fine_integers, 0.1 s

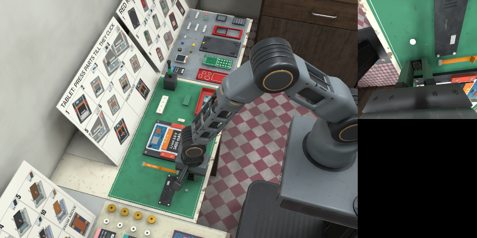R 447 146 13, 0 0 -100, 100 1 0, 21. Base. Camera 294 742 1121, 19 -57 -80, -96 -30 -1
44719,14604,1338,-22050,-22353,-6,2111,0,0,0

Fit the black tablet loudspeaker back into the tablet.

44722,14557,1735,-22049,-22348,1,1665,7,1,-1
